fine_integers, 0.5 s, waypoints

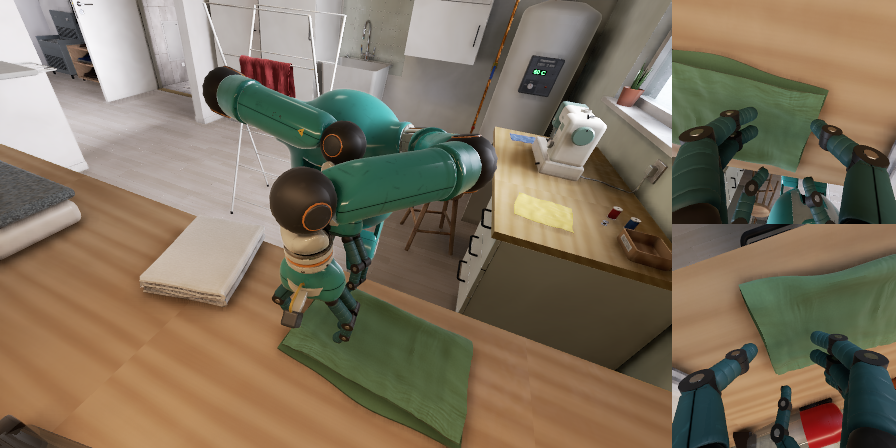R 517 180 76, 26 12 -96, 21 96 18, 58, tips 0 -38 145, 12 37 147, -12 37 147. L 615 197 73, -10 7 -99, 9 -99 -8, 59, tips 0 39 146, 12 -37 147, -12 -37 147. Camera 882 310 483, -75 -28 -60, -40 91 8
51748,18029,7620,3434,28608,2273,5833,0,-3835,14550,1151,3703,14697,-1152,3713,14673,61512,19697,7337,-30573,-1478,1421,5851,0,3856,14568,1151,-3696,14686,-1152,-3713,14704

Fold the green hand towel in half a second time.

50280,18072,7189,1254,28831,1511,5883,0,-3844,14544,1151,3712,14690,-1151,3758,14629,60793,17356,7042,-30396,923,1676,5839,0,3861,14565,1152,-3741,14696,-1151,-3728,14716
